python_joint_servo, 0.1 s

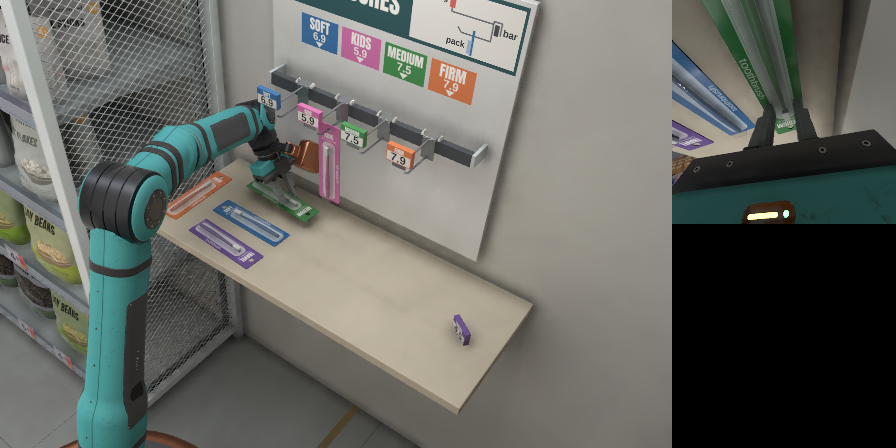R joints -37 16 94 156 -73 -57, 699 369 46, 20 -33 -92, 97 22 13, 25. Camera -11 -777 1111, 46 60 -65, 82 -58 4
arm.servo_j([-0.641, 0.274, 1.642, 2.731, -1.282, -1.000])
arm.gripper.move(0.025)

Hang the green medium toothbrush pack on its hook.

arm.servo_j([-0.712, 0.220, 1.679, 2.596, -1.270, -0.944])
arm.gripper.move(0.023)
